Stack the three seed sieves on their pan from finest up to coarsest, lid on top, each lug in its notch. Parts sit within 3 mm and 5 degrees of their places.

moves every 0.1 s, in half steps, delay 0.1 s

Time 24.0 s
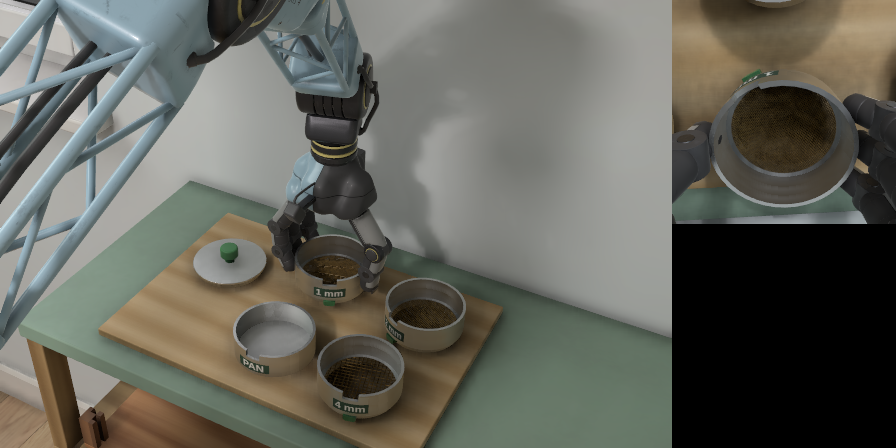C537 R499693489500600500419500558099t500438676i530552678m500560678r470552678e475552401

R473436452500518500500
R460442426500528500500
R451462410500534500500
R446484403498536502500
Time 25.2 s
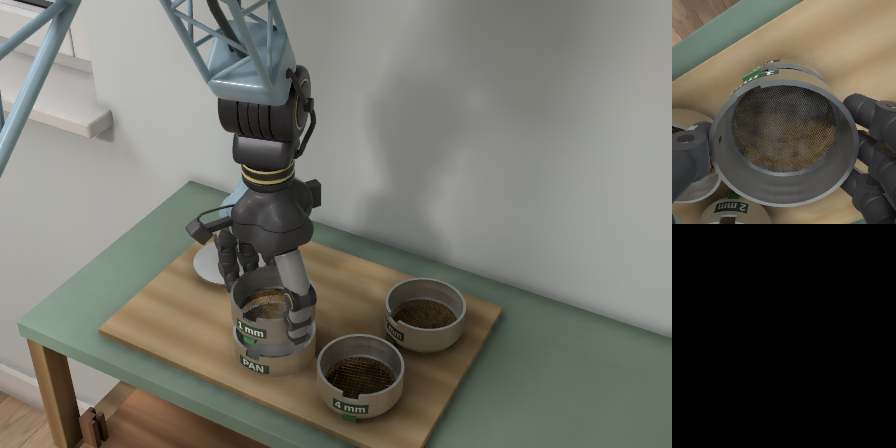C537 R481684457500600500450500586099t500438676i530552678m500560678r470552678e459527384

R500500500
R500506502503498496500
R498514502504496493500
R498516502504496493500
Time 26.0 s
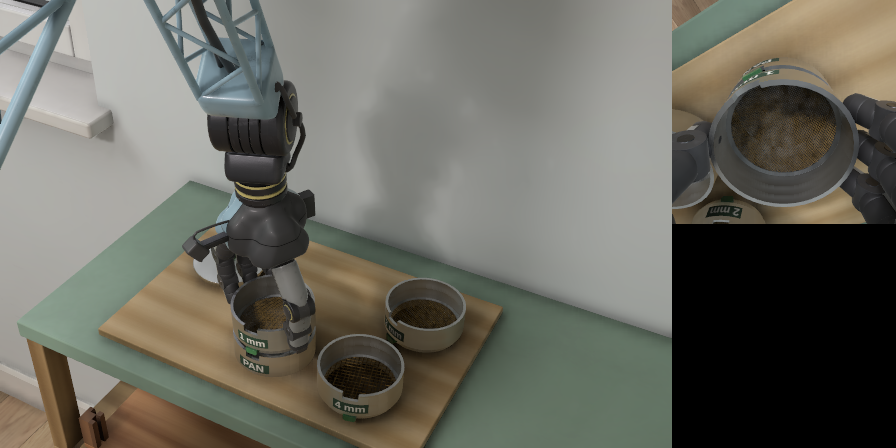C537 R481689457505600503447500585099t500438676i530552678m500560678r470552678e458528388

R500508500
R498502498
R497500495
R496500497498500502500
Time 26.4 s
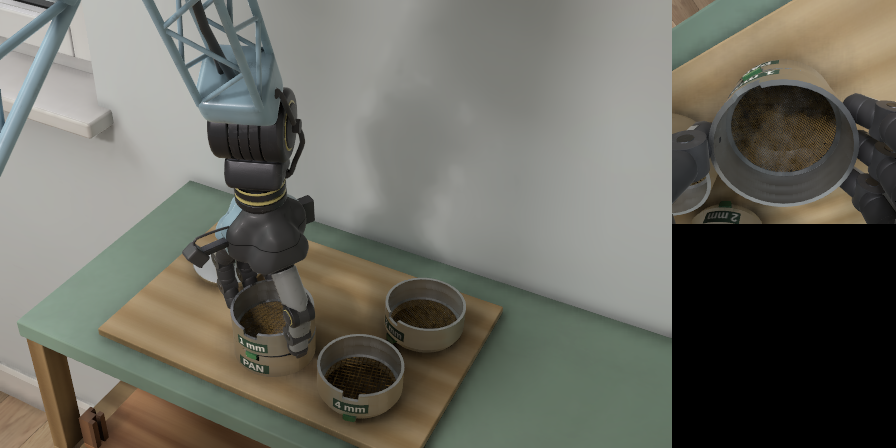C537 R481690457505600503447500585099t500438676i530552678m500560678r470552678e458529388

R498502500497500504500
R500504500497500505500
R500502498497500505500
R500504500497500504500
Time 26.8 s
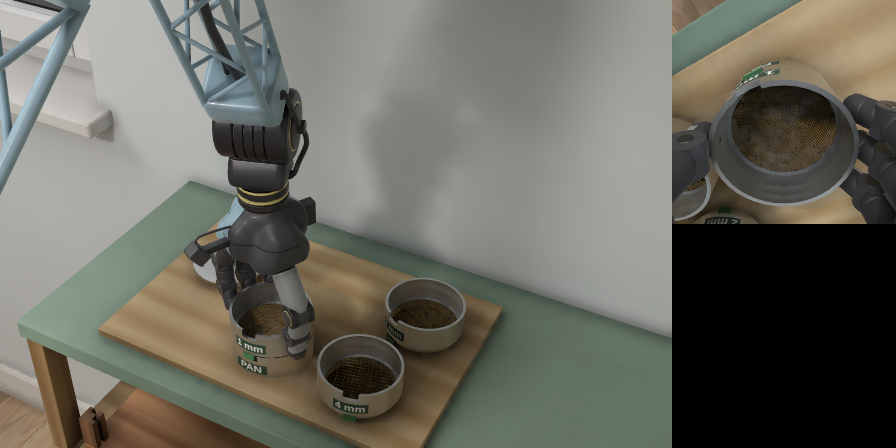C537 R480690457501600500447500585099t500438676i530552678m500560678r470552678e460530388

R500506500
hold
hold
R500500498502500502500
R502496498503500505500
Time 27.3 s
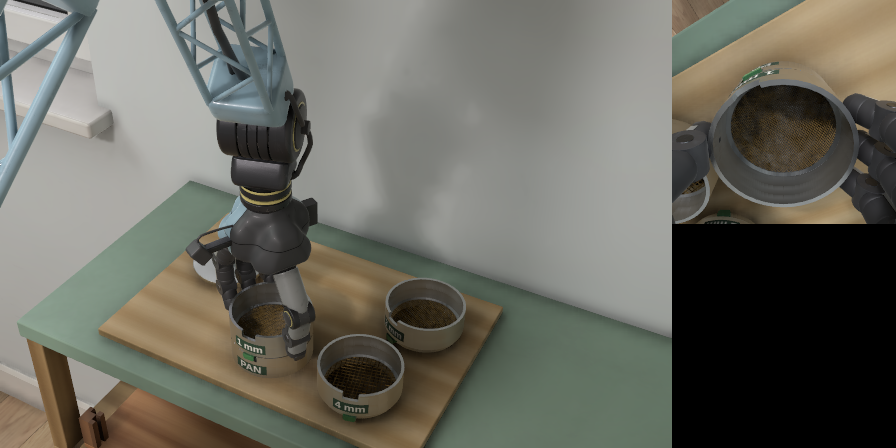C537 R480691457500600500447500585099t500438676i530552678m500560678r470552678e462530387

R502496500503498505500
R500498500503498505500
R502498498
R505500497
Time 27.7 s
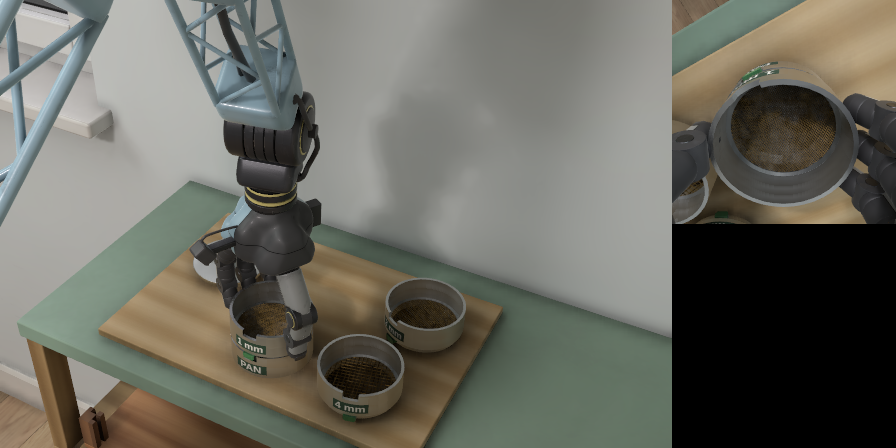C537 R480690457497600503447496585099t500438676i530552678m500560678r470552678e464530385

R503502496500502498500
R502502498497502495500
R500502500495500495500
R500504500497500495500
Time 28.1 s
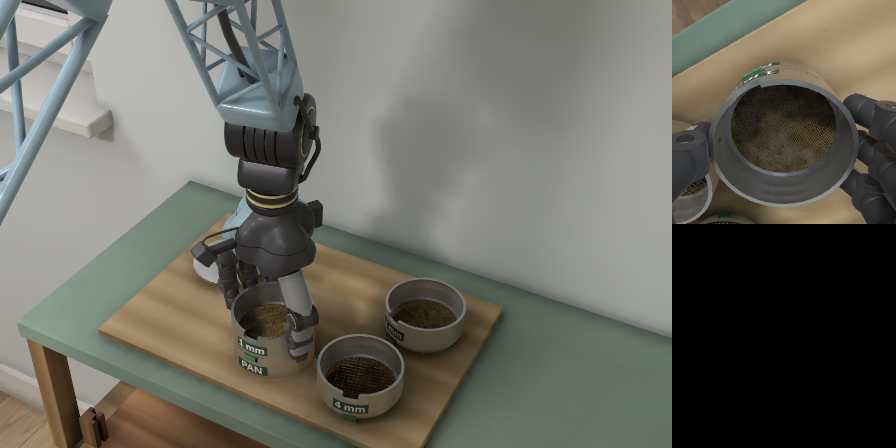C537 R481690456499600501447498585099t500438676i530552678m500560678r470552678e462530387

R500504498498500498500
R500506498
hold
hold
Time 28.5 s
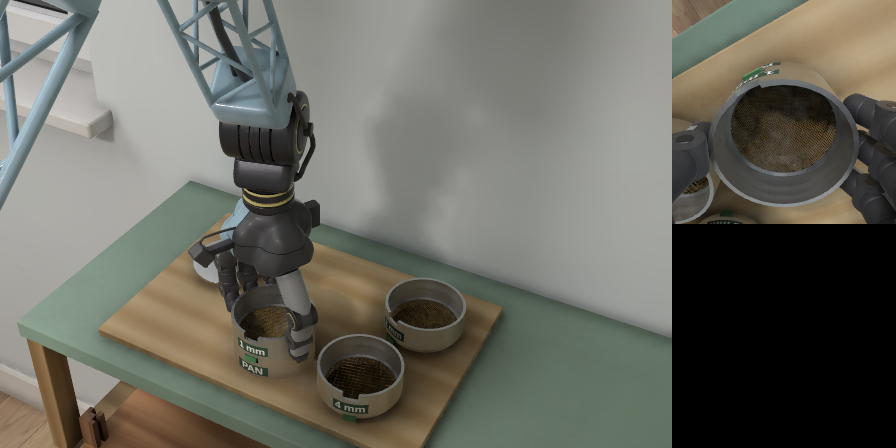C537 R481691456500600500447500585099t500438676i530552678m500560678r470552678e461530388

Rt500511500i500495500m500492500r500495500
R500502500t500499500i500500501m500500501r500499500
R500500500i500501500m500501500r500501500
hold
R500498500t500500501i500501500m500501500r500501500
Rt500499500i500501500m500501500r500502500
Rt500496500i500505500m500505500r500506500
Rt500492500i500512500m500508500r500513500
Ri500513500m500508500r500513500
